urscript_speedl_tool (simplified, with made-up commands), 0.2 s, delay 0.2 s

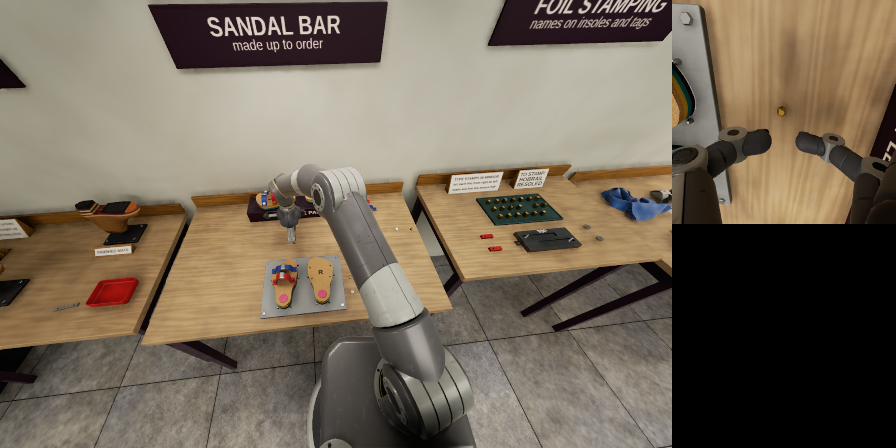R -195 816 637, 0 100 -1, -10 1 99, 24, tips 0 -25 158, 30 125 157, 0 22 160, -30 125 156. Base. Camera 1701, 0 76 65, 100 0 0

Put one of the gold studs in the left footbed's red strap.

speedl(in_tool([0.005, -0.003, 0.023, 0.00, 0.00, 0.00]), a=5)
rq_move(215)
set_thumb([0.000, 0.000, 0.000])
set_index([0.000, 0.000, 0.000])
set_middle([0.000, 0.000, 0.000])
set_ring([0.000, 0.000, 0.000])
set_base([0.000, 0.000, 0.00])
